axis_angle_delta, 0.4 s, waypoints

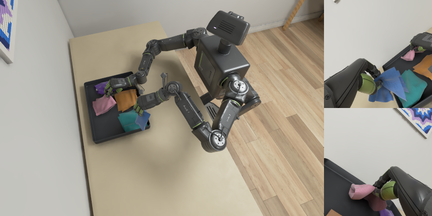R 683 -87 873, 75 3 -66, 66 1 75, 1, tips 16 35 126, 22 50 125, 4 52 126, -12 47 122, -27 49 110. L 537 138 980, 34 -4 -94, -93 10 -35, 1, tips 16 -40 122, 22 -55 125, 4 -56 125, -13 -50 122, -27 -53 110. Base. Camera 610 660 1835, -18 -49 -85, -94 33 0

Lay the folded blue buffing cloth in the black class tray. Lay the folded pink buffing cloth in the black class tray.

right position: -1.7 -0.1 -1.2; rotation: -0.15 0.83 0.53 1.7; gripper: 0.0; thumb: 0.1 2.4 -0.9; index: -0.2 -1.0 -0.4; middle: 0.1 -0.8 -0.4; ring: 0.0 0.0 -0.1; little: 0.0 0.0 0.0
left position: 0.0 0.0 0.0; gripper: 0.0; thumb: 0.1 -1.1 -0.4; index: -0.1 0.8 -0.3; middle: 0.0 0.4 -0.2; ring: 0.0 0.0 0.0; little: 0.0 -0.1 0.0
base: 0.0 0.0 0.0
